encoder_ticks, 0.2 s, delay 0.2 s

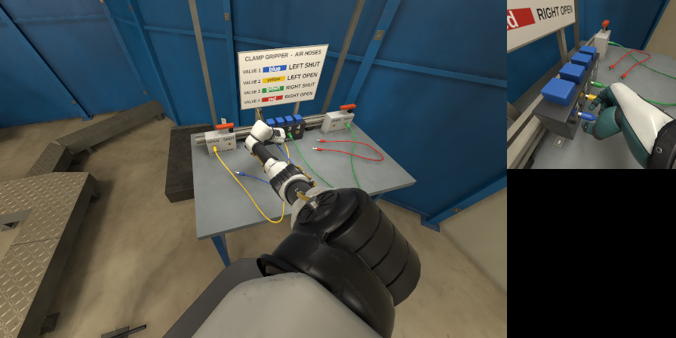R joints 30 34 46 -18 -66 126, 465 -693 68, 44 -30 -85, -56 -83 0, 14, tips 15 26 124, 15 67 125, 7 43 69, -10 40 61, -22 39 56. Torso joints 438. Base. Head -48 49. Camera 45 -64 688, 44 -48 -76, -74 -67 0
2384,2434,2567,1843,1295,3483,14,15,26,124,15,67,125,7,43,69,-10,40,61,-22,39,56,438,0,0,2048,1501,2606

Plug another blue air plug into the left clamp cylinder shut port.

2277,2471,2752,1888,1225,3497,13,15,26,124,15,67,125,6,43,72,-10,41,65,-22,39,59,438,0,0,2048,1501,2606
